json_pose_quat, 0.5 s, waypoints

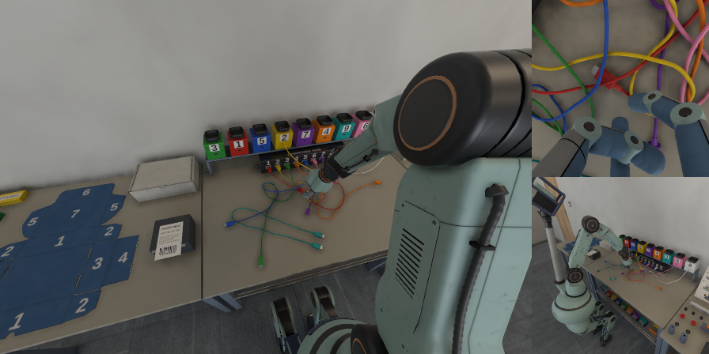R 458 -84 53, 35 13 -93, -87 -31 -37, 26, tips 0 28 102, 15 9 146, -15 8 146. Base. Camera 60 192 644, 64 -16 -75, -24 -97 0
{"arm": {"position": [0.458, -0.084, 0.053], "rotation": [0.156, -0.803, 0.565, -0.107], "gripper": 0.026, "thumb": [0.000, 0.028, 0.102], "index": [0.015, 0.009, 0.146], "middle": [-0.015, 0.008, 0.146]}, "base": [0.000, 0.000, 0.000]}

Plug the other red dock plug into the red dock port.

{"arm": {"position": [0.481, -0.072, 0.019], "rotation": [0.155, -0.795, 0.576, -0.109], "index": [0.016, 0.009, 0.146]}}
